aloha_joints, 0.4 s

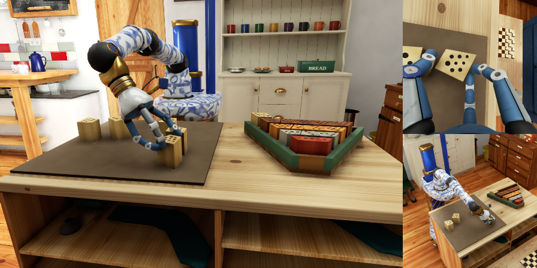R joints 7 70 18 36 20 67 15, 749 127 74, 16 57 -81, 92 -37 -8, 48, tips 0 -73 147, 10 6 147, -10 6 147. Torso joints 480. Base. Camera 1320 327 285, -94 -16 -30, -16 99 -2
[0.117, 1.221, 0.312, 0.625, 0.347, 1.168, 0.265, 0.34, 0.000, -0.073, 0.147, 0.010, 0.006, 0.147, -0.010, 0.006, 0.147, 0.480, 0.000, 0.000, 0.000]

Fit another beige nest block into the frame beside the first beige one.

[0.122, 1.209, 0.315, 0.672, 0.350, 1.137, 0.252, 0.34, 0.000, -0.073, 0.147, 0.010, 0.006, 0.147, -0.010, 0.005, 0.147, 0.480, 0.000, 0.000, 0.000]
